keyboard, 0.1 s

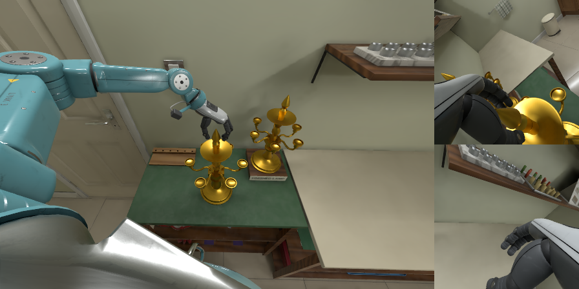R 486 196 172, -8 99 10, 76 0 65, 52, tips 15 13 124, 24 80 125, 6 80 125. L -4 395 420, -1 100 1, -100 -1 0, 42, tips 15 -18 124, 24 -75 125, 6 -75 126. Base. Camera 779, 0 72 69, 100 0 0

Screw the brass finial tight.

R> x1 L> r1 q8 x1
